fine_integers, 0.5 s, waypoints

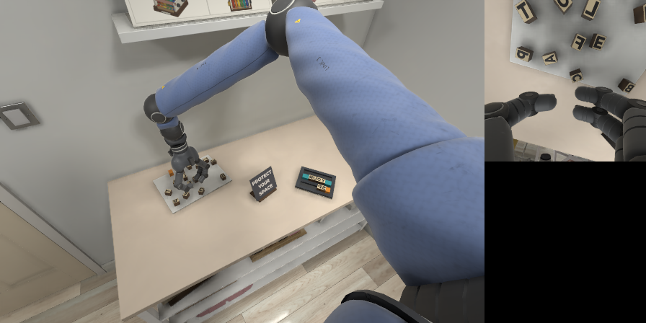R 748 -33 101, -15 -13 -98, 55 -84 3, 24, tips 0 -24 159, 15 23 160, -15 22 160. Camera 136 -30 804, 67 -23 -70, -32 -95 0
74761,-3342,10087,29214,8681,-2749,2372,0,-2376,15872,1517,2270,16039,-1517,2223,16005

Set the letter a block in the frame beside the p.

75906,1206,5376,27638,12287,-2429,2403,0,-2370,15882,1517,2291,16038,-1517,2178,16000
